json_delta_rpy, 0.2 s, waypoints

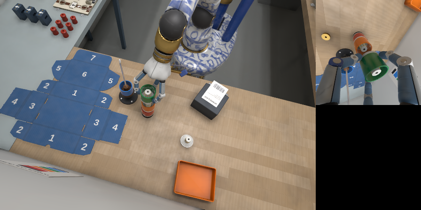R 545 -26 169, 42 -4 -91, 90 -4 42, 51, tips 0 -26 146, 32 19 146, -33 18 146. Base. Camera 797 107 718, -37 -14 -92, -46 88 5

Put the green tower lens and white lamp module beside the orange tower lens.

{"arm": {"position": {"x": -0.5, "y": 1.5, "z": -17.2}, "rotation": {"roll": 0.5, "pitch": -0.2, "yaw": 0.5}, "grip": 0.25, "thumb": {"thumb_x": 0.0, "thumb_y": 10.0, "thumb_z": -3.3}, "index": {"index_x": -14.6, "index_y": -6.7, "index_z": -4.0}, "middle": {"middle_x": 13.9, "middle_y": -6.9, "middle_z": -3.8}}}
